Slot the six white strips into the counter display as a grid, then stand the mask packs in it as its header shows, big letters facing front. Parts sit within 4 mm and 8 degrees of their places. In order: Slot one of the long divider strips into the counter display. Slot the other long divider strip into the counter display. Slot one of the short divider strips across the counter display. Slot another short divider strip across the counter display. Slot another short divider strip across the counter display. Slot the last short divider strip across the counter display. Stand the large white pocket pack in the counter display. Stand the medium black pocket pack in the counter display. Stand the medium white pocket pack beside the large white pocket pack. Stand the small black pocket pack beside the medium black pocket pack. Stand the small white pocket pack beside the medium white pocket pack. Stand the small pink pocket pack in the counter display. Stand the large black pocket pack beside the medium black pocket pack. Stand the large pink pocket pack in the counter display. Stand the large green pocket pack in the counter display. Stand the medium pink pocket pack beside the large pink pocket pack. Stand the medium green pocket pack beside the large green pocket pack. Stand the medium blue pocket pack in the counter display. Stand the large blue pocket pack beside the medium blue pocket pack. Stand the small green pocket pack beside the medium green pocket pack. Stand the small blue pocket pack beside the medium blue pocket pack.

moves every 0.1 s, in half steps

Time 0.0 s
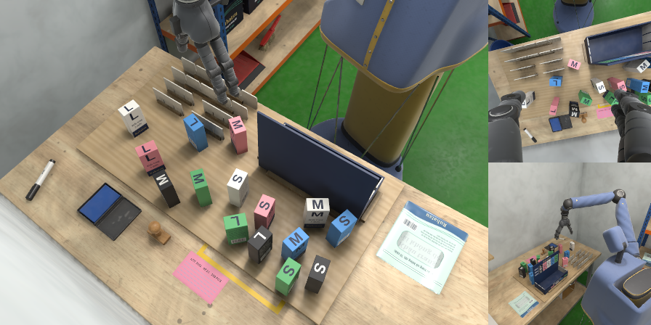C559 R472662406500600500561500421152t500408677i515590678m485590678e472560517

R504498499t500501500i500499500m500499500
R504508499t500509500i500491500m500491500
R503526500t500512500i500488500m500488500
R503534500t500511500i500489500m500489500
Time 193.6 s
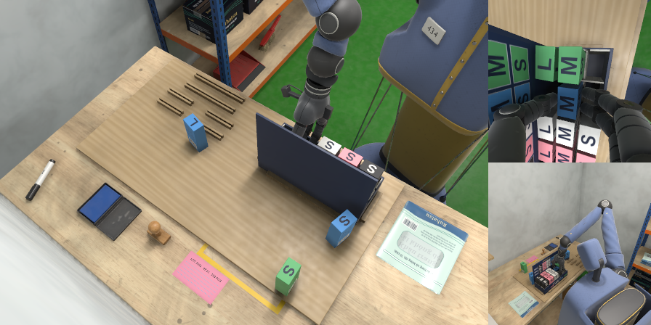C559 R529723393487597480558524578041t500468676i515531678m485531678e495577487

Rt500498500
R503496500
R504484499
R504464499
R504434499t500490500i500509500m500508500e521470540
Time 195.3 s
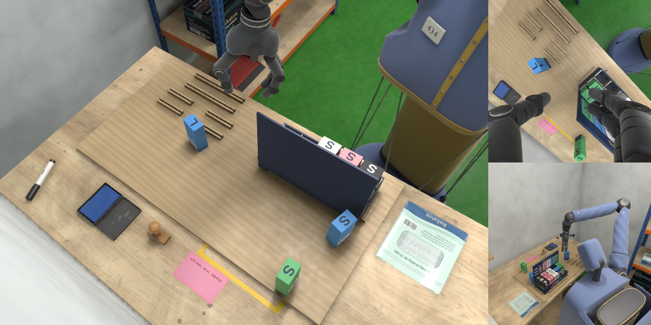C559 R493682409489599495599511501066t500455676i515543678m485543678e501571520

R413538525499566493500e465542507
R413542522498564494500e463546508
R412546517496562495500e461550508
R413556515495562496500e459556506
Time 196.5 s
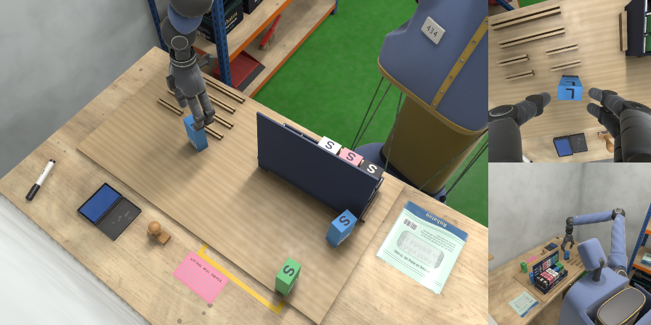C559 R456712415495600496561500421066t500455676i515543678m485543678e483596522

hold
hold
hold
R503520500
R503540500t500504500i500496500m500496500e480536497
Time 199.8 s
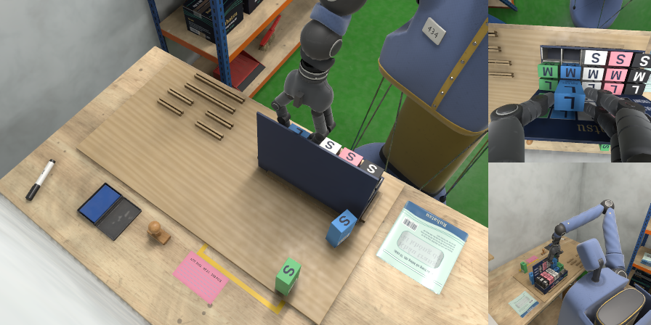C559 R525700387491599491580502440049t500463677i515535678m485535678e495577492

R504536499
R504514499500500500500
hold
hold
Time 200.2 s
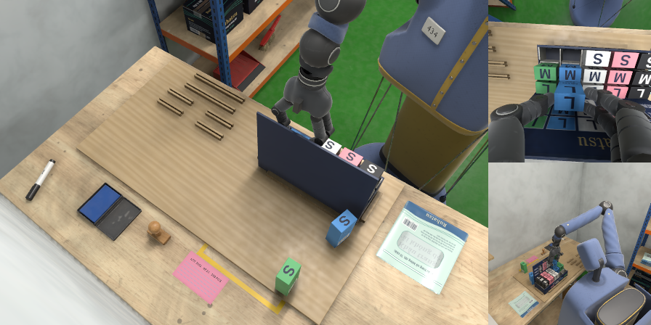C559 R525703387491599490580501440049t500463677i515535678m485535678e493580490

R503498498
hold
hold
R499504498
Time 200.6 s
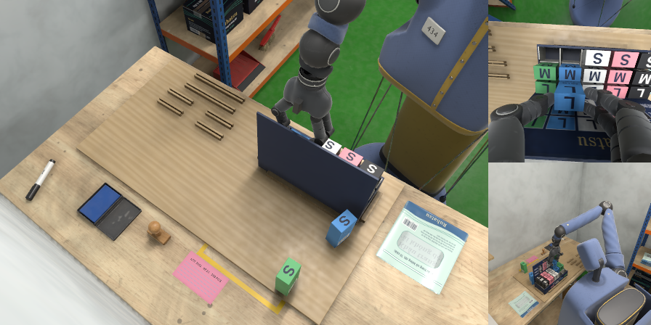C559 R525703387491599490580501440049t500463677i515535678m485535678e493580490

R496512495e493510498
R496518495e492512496
R502522499e489514496
R503532500502500499500e484520489
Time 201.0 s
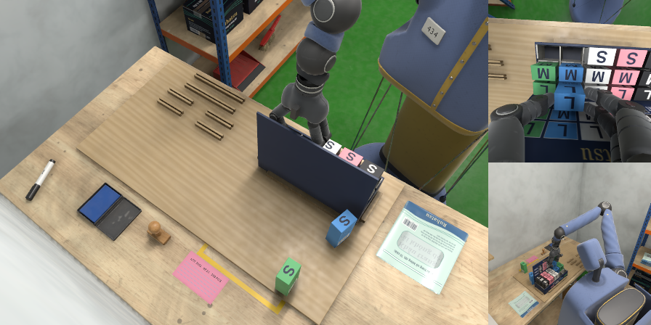C559 R524708387491599490580501440049t500463677i515535678m485535678e491582488

R503540498e482526483
R502538496e485526487
R503528498e488520491
R503514500500500500500
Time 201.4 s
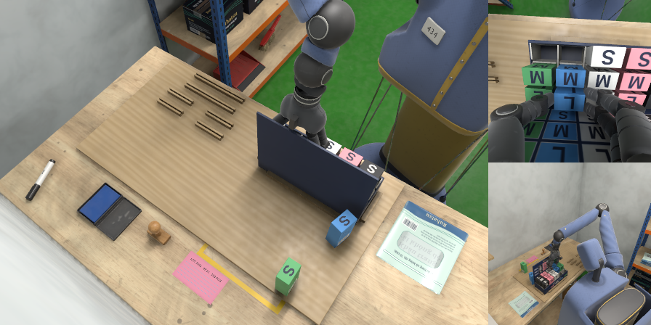C559 R524716386492599491580501440049t500463677i515534678m485535678e489586484

hold
hold
hold
R502498499500500500500
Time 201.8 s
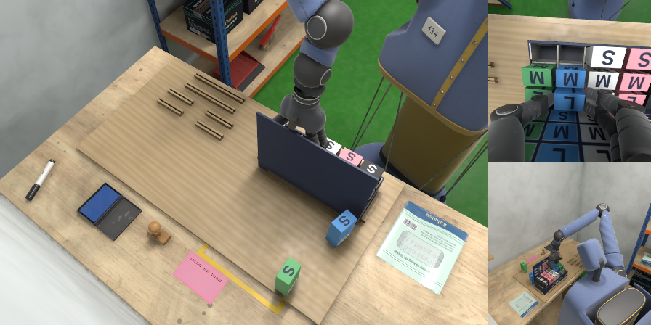C559 R524716386493599491580500440049t500463677i515534678m485535678e488586485

hold
R503498500
hold
R504498499500500500500
hold
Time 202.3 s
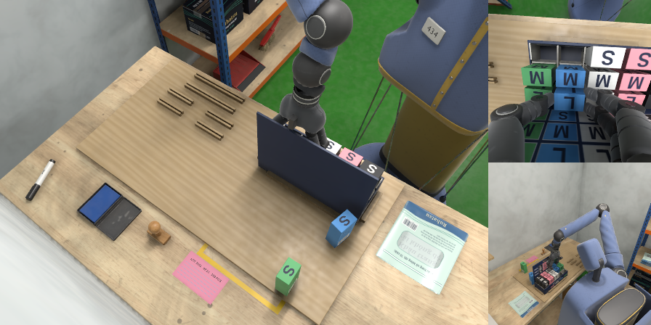C559 R524716386494599491580500440049t500463677i515534678m485535678e488587485

R502498499
hold
Rt500506499i500495499m500495499
R503500500501500502500t500502500i500499500m500499500
Rt500499500i500501500m500501500
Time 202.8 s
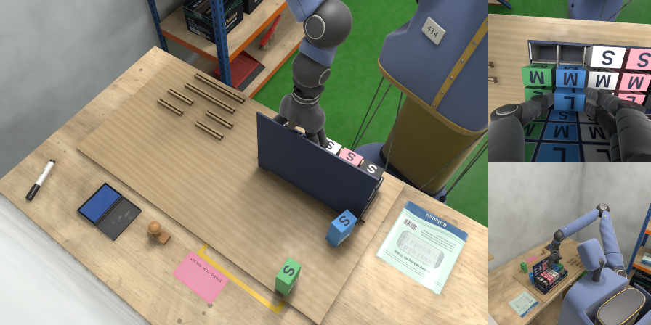C559 R524716386494599491580500441050t500463677i515535678m485535678e488587485

Rt500498500i500502500m500502500
R502500499500500503500t500497500i500504500m500504500
Rt500496500i500506500m500506500
R504500499t500496500i500506501m500506500
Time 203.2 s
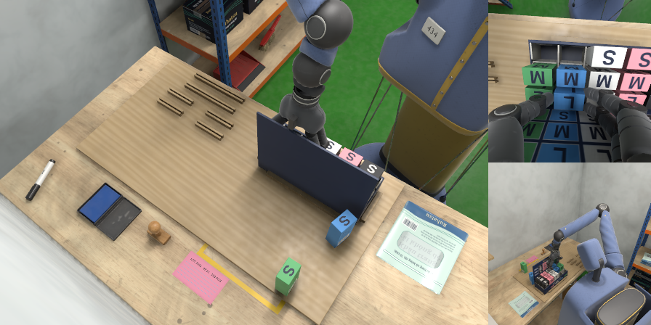C559 R524716386493599491580500441055t500459677i515537678m485537678e488587485

Rt500498500i500507501m500506500
hold
Ri500505501
hold
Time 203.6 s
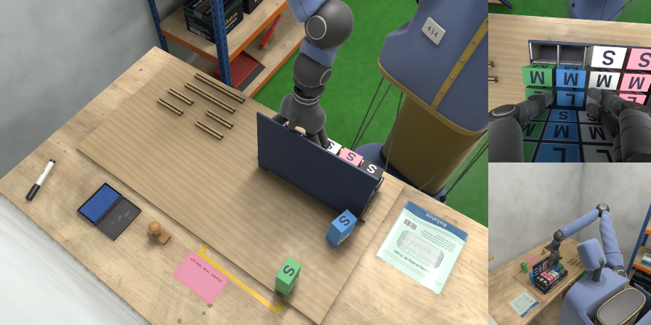C559 R524716386493599491580500441062t500457677i515542678m485542678e488587485

Ri500504501
R503494500
R503474500
R503446498t500498500i500502500m500503500
R506410498i500500499e527456532
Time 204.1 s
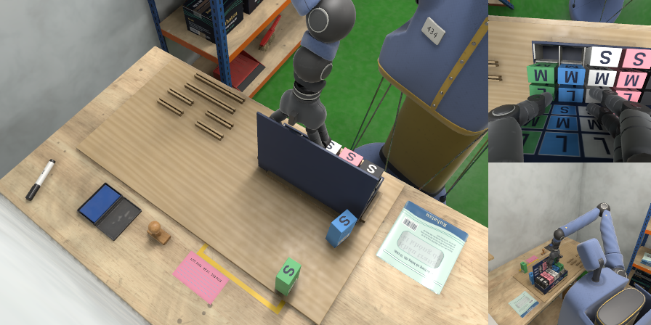C559 R524710386492599491580501441064t500457677i515545679m485543678e490584487

R506384498i500499499m500503499e538444539
R505376496502498499500e538448539
R501384484502490499500e537454525
R494406446503474500500m500499500
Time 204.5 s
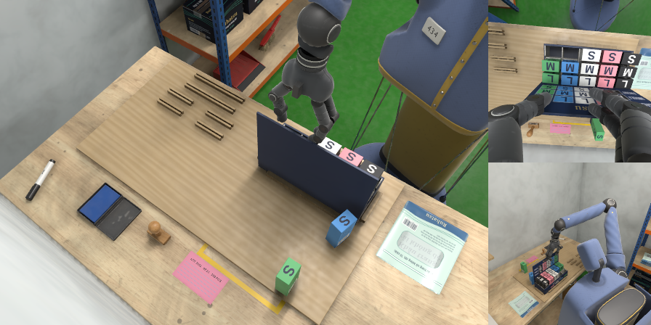C559 R524685385493599491583500444067t500456677i515544678m485546677e499572495

R490434409504460499500
R489468385504446499500m500498500
R487492376504438499500e526496396
R489510382504436499500e530500391
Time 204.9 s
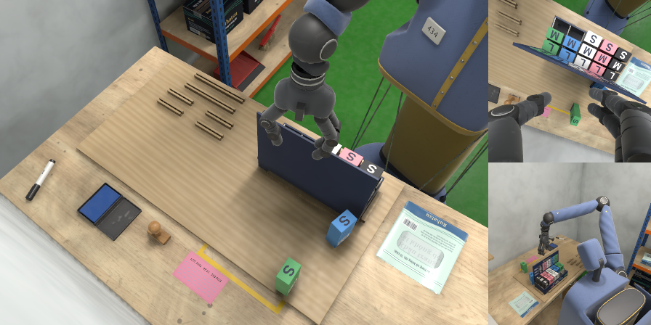C559 R521677362498600493598501479066t500456677i515544678m485545677e506568476

R490520389503434500500e531508393
R489532395501434502500e532514391
R492540398501434502500
R493550399502434503500
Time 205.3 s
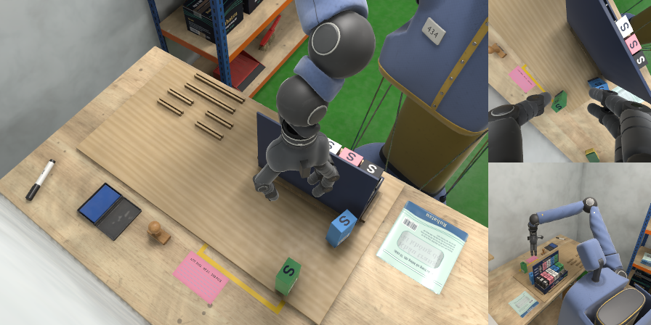C559 R518684338502600496596499529066t500456677i515544678m485544677e514570451

R491560401502434503500
R491572403501436504500
R494582414501440504500e539546397
R497582437501452504500e529546417
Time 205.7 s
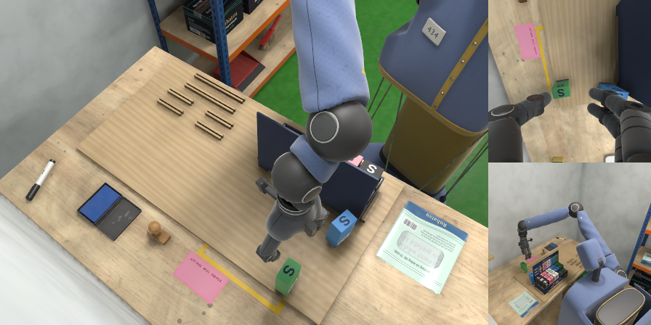C559 R516699317502600501571498570066t500456677i515544678m485544677e524578426

R498574458498466504500
R500556480497480502500e487546467
R501536494498490501500e475540484
R500516500498496501500e481526492
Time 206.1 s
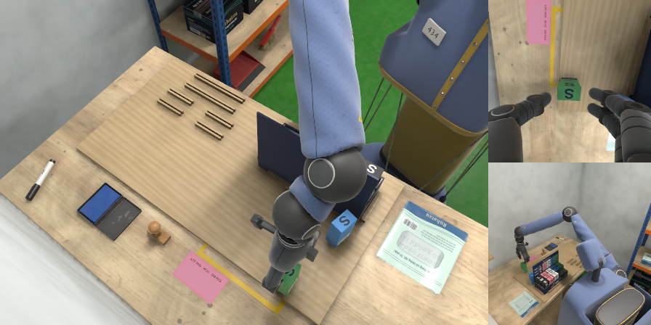C559 R516712311501600501557499582066t500456677i515544678m485544677e524586418

Re494514495
hold
hold
R504520499
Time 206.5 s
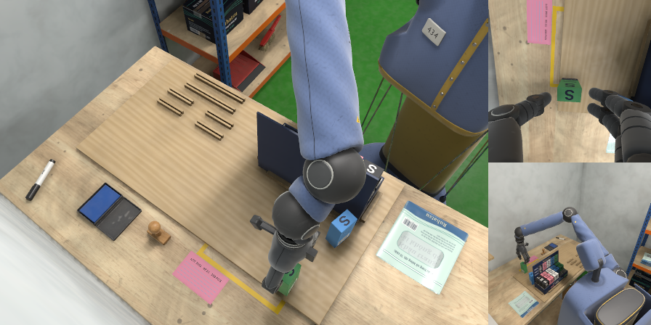C559 R516713311500600500557500582066t500456677i515544678m485544677e523587419

R504542499t500505499i500496500m500496500
R504544499i500495500
R502530499t500505500m500496501
R503514500t500504500i500495500m500496500
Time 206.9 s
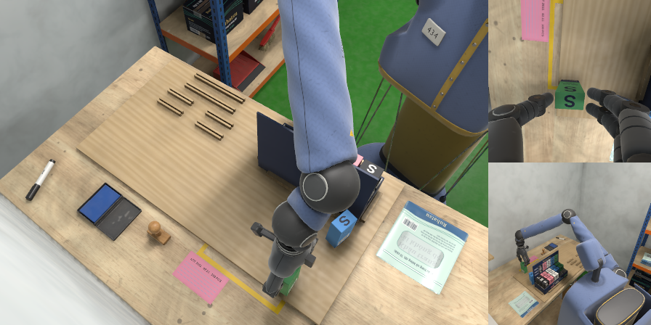C559 R516722311500600500557500582058t500460676i515540678m485541678e520592417

R504502502t500504500i500495500m500496500
Rt500505500i500495500m500495500
Rt500505500i500495500m500495500
Rt500499500i500501500
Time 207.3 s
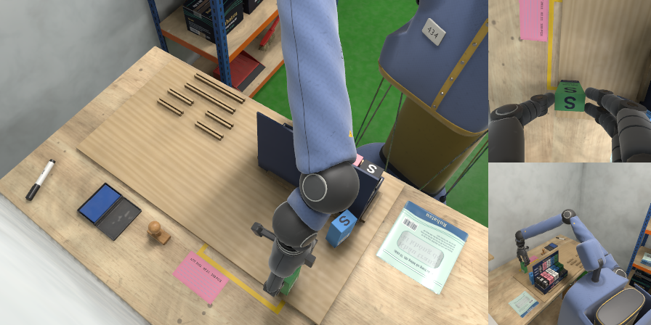C559 R516722311500600500557500582051t500463677i515536678m485537678e520592417

Rt500502500i500498500m500499500
R504494499t500506498i500496499m500497499
R503474500500504500500t500510498i500493499m500496499
R504446505500508500500m500495499
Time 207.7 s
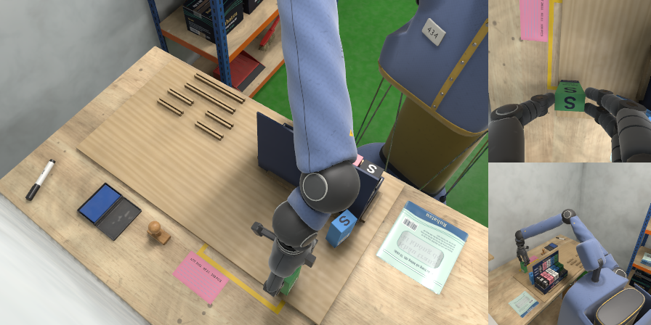C559 R516720311500600500558500581050t500464676i515536678m485536678e520591417

R503414518500516500500m500494499
R506392534500522500500i500493499
R505384549500526500500e509438554
R507386561502530499500
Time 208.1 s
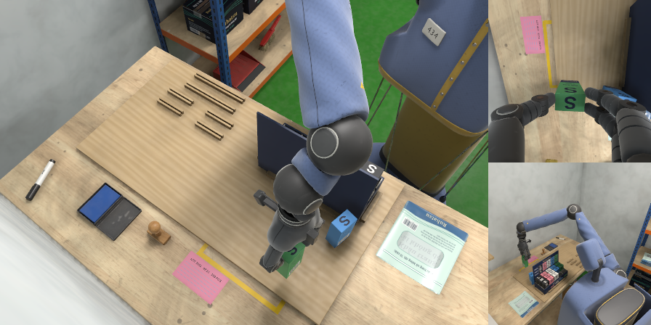C559 R516698318500600499570500571049t500465676i515536678m485536678e522579428

R507390568502534499500
R506396576503536500500
R506402584503538500500
R509408589502540499500
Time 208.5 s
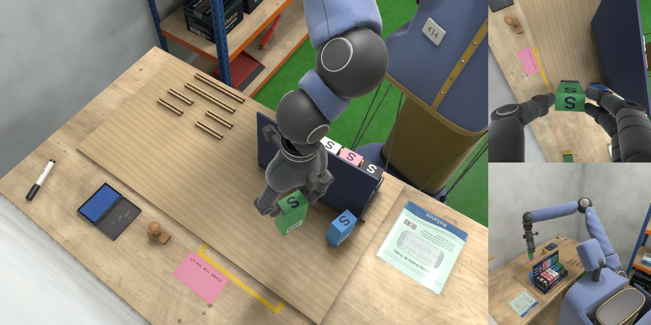C559 R517675334499600499587501550049t500465676i515536678m485536678e520567447

R509414597502542499500e493460592
R511420603503544498500e497462594
R512428607503544498500
R513438611502544499500
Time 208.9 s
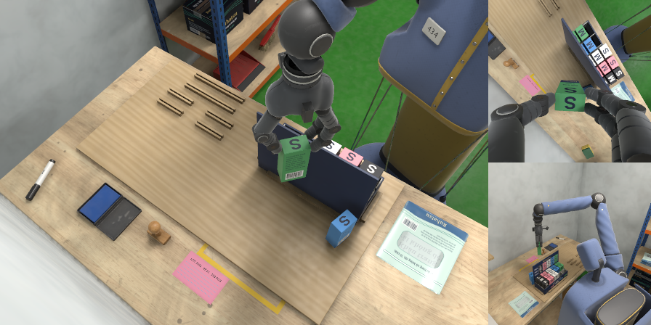C559 R518658357500600499598501519049t500465676i515536678m485536678e518558471

R512452617502542499500
R514468623503542498500e490490609
R515492625503542498500e507482614
R517516621504542499500e494498610
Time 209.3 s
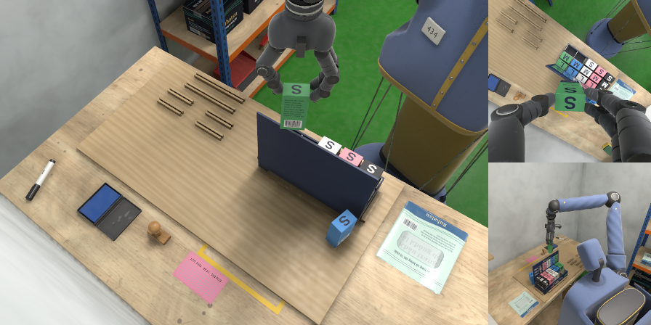C559 R520651384500600498599500486049t500465676i515536678m485536678e516555497

R517546611504540499500e468528596
R512576594503536498500e452548578
R508600572502534499500e443556554
R508612552502532499500e443558531
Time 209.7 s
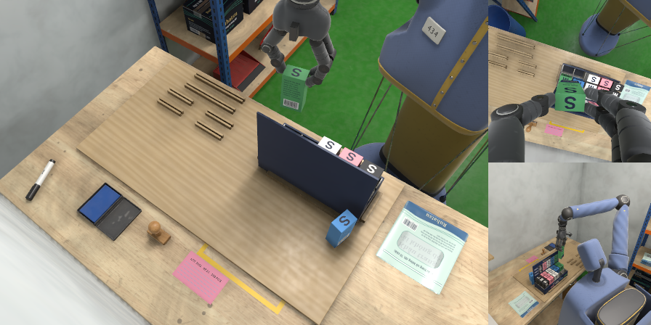C559 R522667405499600499591500459049t500465676i515536678m485536678e507564515

R510620533502528499500e443560508
R509618521502524499500e445560492
R507604509500518500500e452552484
R504586505500512500500
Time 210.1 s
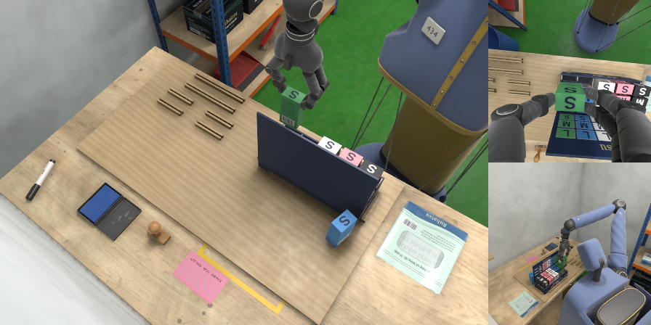C559 R523693411500600500582500442049t500465676i515536678m485536678e496575513

R504560502e460550488
R503536500
R503516500
hold
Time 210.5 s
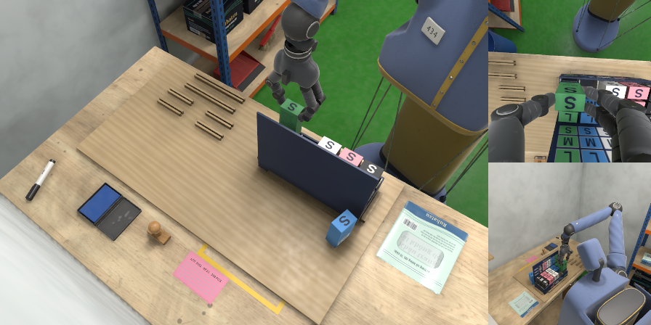C559 R523703411500600500580500441049t500465676i515536678m485536678e490582510

hold
hold
hold
hold
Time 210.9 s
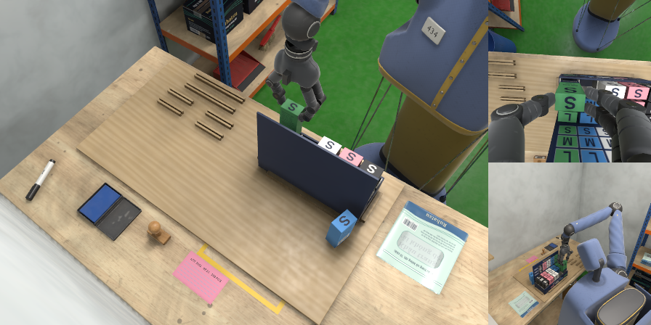C559 R523702411500600500581500441049t500465676i515536678m485536678e490582510

R503506500
R503514500
R502518499499500498500
R502520499
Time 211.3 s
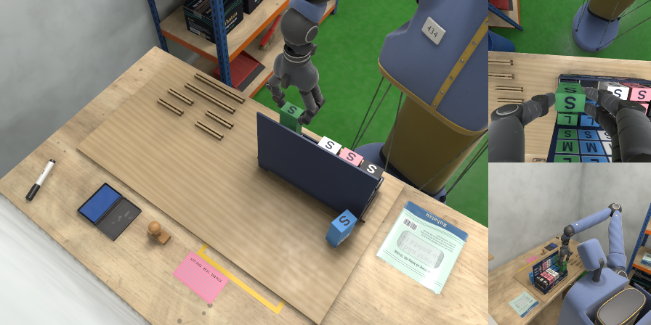C559 R523706411501600499580499441049t500465676i515536678m485536678e489584510

R503528500
R503536500
R503544500e485524487
R503546500
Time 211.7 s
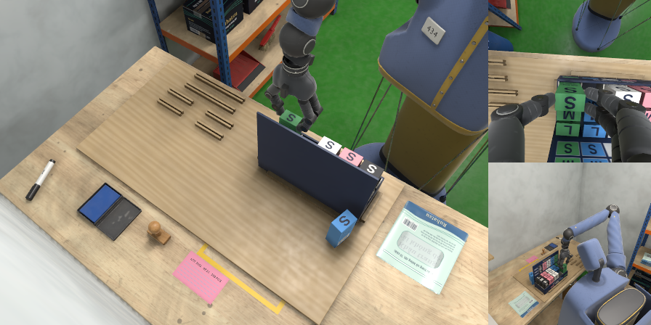C559 R523715411501600500581499441049t500465676i515536678m485536678e486588507

R504538499
R503526500
R503512500
hold
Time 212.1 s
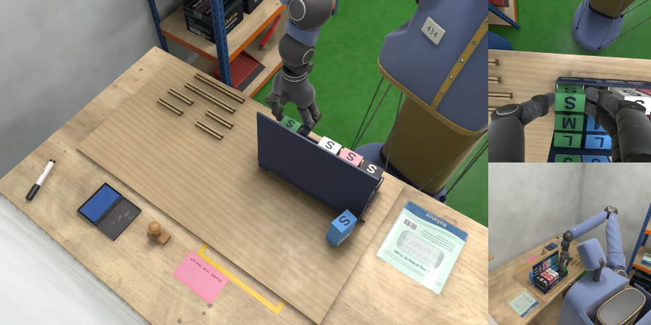C559 R523721411501600499581499441049t500465676i515536678m485536678e484592505

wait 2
Rt500506499i500495499m500495499
Rt500502500i500498500m500498500
R503496500t500499500i500501500m500501500
Rt500498500i500502500m500502500
Rt500497500i500504500m500504500
